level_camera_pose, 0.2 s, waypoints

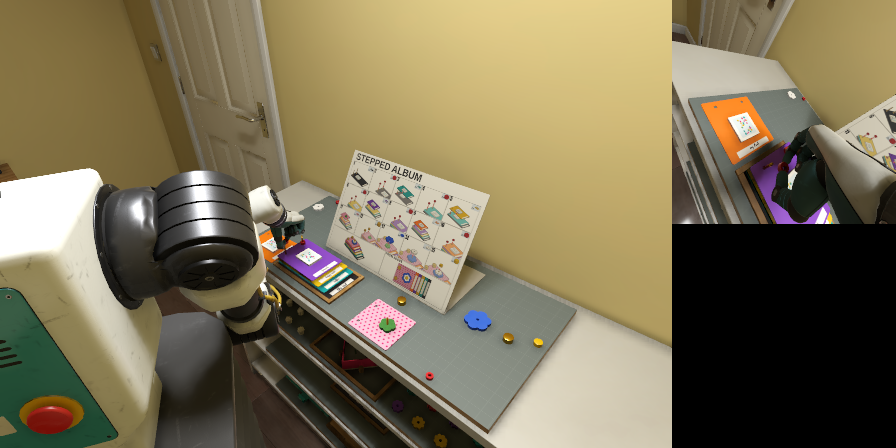R -193 668 915, 1 100 0, 30 0 95, 4, tips 18 33 106, 19 60 108, 7 45 65, -10 42 58, -22 41 53. Base. Camera 1558, -5 56 83, 100 8 0
R452667479501600500530500595004t500500500i500500500m500500500r500500500l500500500 B500500500

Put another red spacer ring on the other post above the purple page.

R450667482500600500528500596001t500503499i500497499r500499501
